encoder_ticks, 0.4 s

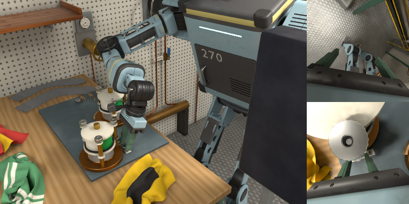R joints 89 31 -90 107 48 -85 93, 493 -125 835, 33 -9 -94, -25 -97 0, 39. L joints -25 8 3 136 -156 84 -155, 153 222 708, 8 -29 -95, 37 -88 30, 110. Torso joints 450. Base. Camera 976 542 1487, -59 -63 -51, -72 69 -3
3060,2400,1023,3262,2593,1076,3110,39,1759,2137,2079,3599,274,2999,288,110,450,0,0,2048

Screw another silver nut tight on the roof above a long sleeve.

3055,2400,1023,3256,2593,1084,3107,20,1759,2137,2079,3599,274,2999,288,110,450,0,0,2048
